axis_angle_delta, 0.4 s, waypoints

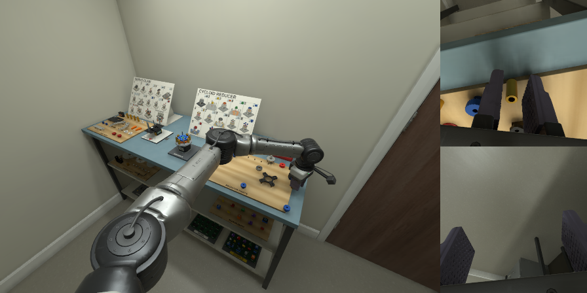R 377 -427 292, 0 0 -100, 0 -100 0, 94. L 543 544 43, 0 0 -100, -86 -52 0, 24. Base. Head 84 35. Camera 169 88 582, 9 82 -57, 99 -10 0

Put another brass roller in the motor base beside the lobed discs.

right position: 0.0 0.0 0.0
left position: 0.0 0.1 0.0; gripper: 0.9
base: 0.0 0.0 0.0
